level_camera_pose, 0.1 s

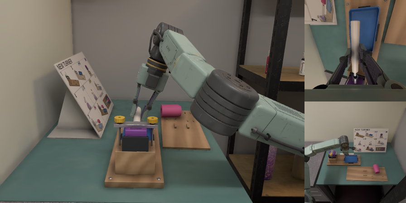R -33 272 823, -32 95 -1, 95 32 2, 19. Base. Camera 392, 1 27 96, 100 -3 0
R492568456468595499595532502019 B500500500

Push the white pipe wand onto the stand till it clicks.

R492568453468595499595532502008
